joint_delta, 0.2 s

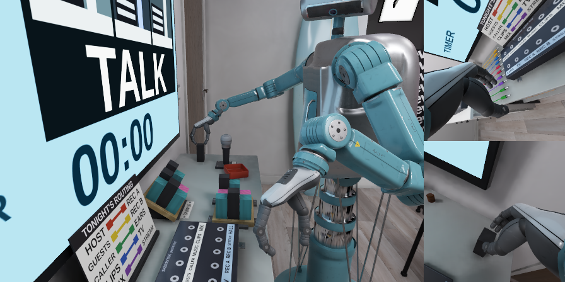R joints 55 56 -65 75 80 -34 19, 579 -340 101, 0 35 -94, 100 0 0, 38, tips 15 20 124, 21 73 125, 4 73 125. L joints -20 23 45 135 19 -87 -2, 267 541 165, -14 32 -94, -92 -40 0, 58, tips 15 -10 124, 21 -83 125, 4 -84 125. Torso joints 336. Base. Camera 344 987 482, 13 -95 -27, -99 -13 -1

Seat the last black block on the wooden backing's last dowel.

R490487498485496514495479t500509500i500489500m500488500 Lt500500500i500500500
